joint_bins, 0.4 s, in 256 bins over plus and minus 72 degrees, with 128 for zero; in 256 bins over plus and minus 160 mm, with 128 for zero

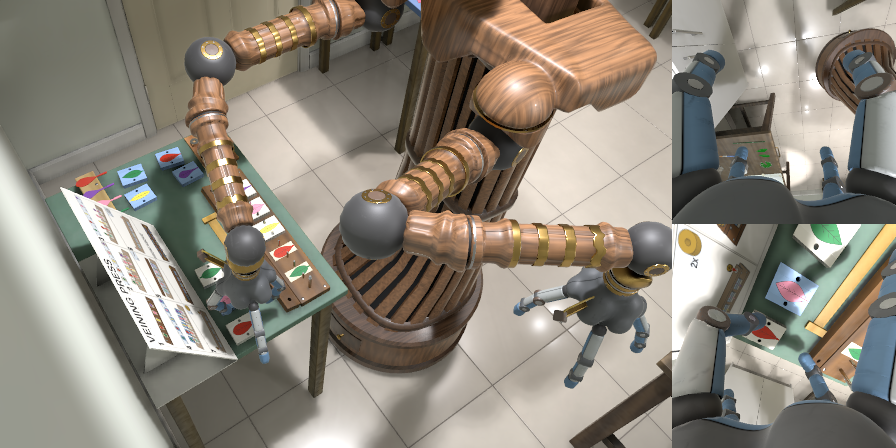R joints 0 94 -108 83 94 -76 -89, 638 165 68, 2 -7 -100, -99 15 -3, 76, tips 0 -47 179, 146 0 158, 0 48 179, -146 0 157. L joints 14 107 71 132 -115 -91 -17, 148 627 345, 0 0 -100, 68 -74 0, 195, tips 0 110 179, 110 0 179, 0 -110 179, -110 0 179. Torso joints 279. Camera 831 803 1383, -31 -47 -83, -88 48 6

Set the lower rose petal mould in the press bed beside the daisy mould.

122 125 127 118 125 130 91 99 128 128 128 128 128 128 128 128 128 128 128 128 128 128 127 128 127 128 128 255 128 128 128 128 128 128 128 128 128 128 128 128 126
